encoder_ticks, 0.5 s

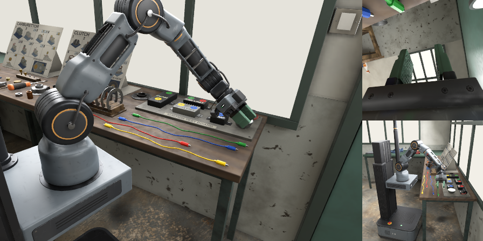R joints 15 34 99 -75 53 -52, 537 -274 94, 10 -82 -56, 99 5 9, 40. Torso joints 380. Base. Camera -188 -544 425, 72 54 -43, 63 -78 7
2214,2432,3178,1194,2648,1456,40,380,0,0,2048

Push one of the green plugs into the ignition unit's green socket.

2219,2424,3291,1007,2617,1537,40,380,0,0,2048
